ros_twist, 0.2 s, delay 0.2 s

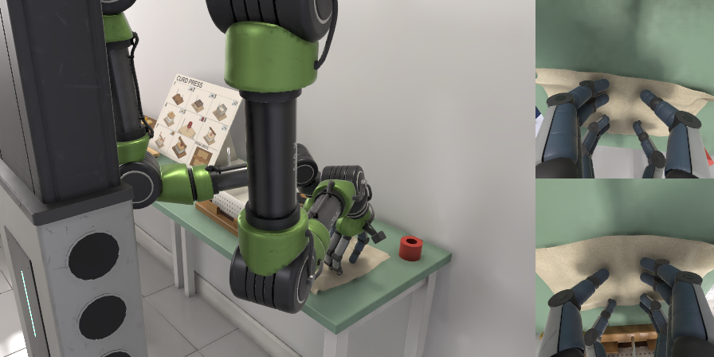R 470 -35 18, -3 13 -99, -100 -2 3, 42, tips 0 -30 145, 12 29 147, -12 29 147. L 468 39 18, -3 -13 -99, 100 2 -3, 42, tips 0 30 145, 12 -29 146, -12 -29 147. Base. Camera -291 -654 631, 60 70 -39, 77 -64 1

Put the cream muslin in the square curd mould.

right_twist: {linear: {x: 0.001, y: 0.001, z: -0.010}, angular: {x: 0.00, y: 0.00, z: 0.00}}
right_gripper: {position: 0.027}
right_thumb: {thumb_x: 0.000, thumb_y: 0.017, thumb_z: 0.000}
right_index: {index_x: 0.000, index_y: -0.014, index_z: 0.000}
right_middle: {middle_x: 0.000, middle_y: -0.019, middle_z: 0.000}
left_twist: {linear: {x: 0.000, y: 0.000, z: -0.005}, angular: {x: 0.00, y: 0.00, z: 0.00}}
left_gripper: {position: 0.028}
left_thumb: {thumb_x: 0.000, thumb_y: -0.016, thumb_z: 0.000}
left_index: {index_x: 0.000, index_y: 0.015, index_z: 0.000}
left_middle: {middle_x: 0.000, middle_y: 0.016, middle_z: 0.000}
cmd_vel: {linear: {x: 0.000, y: 0.000}, angular: {z: 0.00}}
